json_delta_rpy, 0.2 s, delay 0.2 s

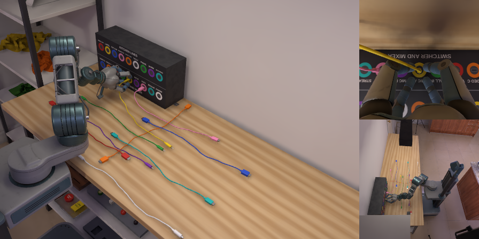R 714 204 72, 90 -3 -44, 33 70 63, 33, tips 0 -26 157, 26 0 157, 0 26 157, -27 0 157. Base. Camera -324 -940 1026, 63 48 -62, 64 -77 5

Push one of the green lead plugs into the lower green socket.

{"arm": {"position": {"x": -17.6, "y": 0.9, "z": 12.8}, "rotation": {"roll": 0.0, "pitch": 5.2, "yaw": 0.5}, "middle": {"middle_x": 0.0, "middle_y": -1.6, "middle_z": -0.2}, "ring": {"ring_x": 4.0, "ring_y": 0.0, "ring_z": 0.0}}}
